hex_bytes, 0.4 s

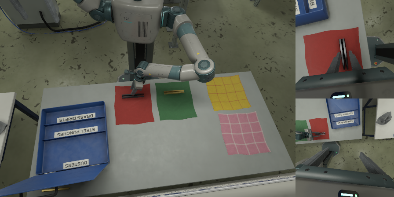R -442 555 665, 0 100 0, -99 0 11, 128. L -65 1100 615, -27 96 -3, -10 0 99, 35. Base. Camera 2045, 3 89 45, 100 -4 0

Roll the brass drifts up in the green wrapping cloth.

7FC8027FF80080080000089E80B5C8800800800BAE800800800
